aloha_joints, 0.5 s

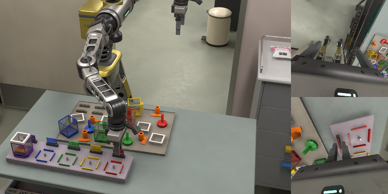R joints 28 81 -25 41 -97 86 -45, 280 -731 62, 0 0 -100, 0 -100 0, 15. L joints 121 3 -95 78 -59 94 -106, 400 -53 307, 0 0 -100, 0 -100 0, 110. Torso joints 458. Base. Camera 676 -1867 1123, -20 80 -56, 97 24 0
[2.115, 0.054, -1.652, 1.355, -1.030, 1.641, -1.843, 1.00, 0.486, 1.419, -0.441, 0.718, -1.696, 1.507, -0.778, 0.14, 0.458, 0.000, 0.000, 0.000]

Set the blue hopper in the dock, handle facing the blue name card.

[2.115, 0.055, -1.652, 1.357, -1.030, 1.641, -1.843, 1.00, 0.506, 1.442, -0.438, 0.738, -1.699, 1.540, -0.770, 0.14, 0.458, 0.000, 0.000, 0.000]
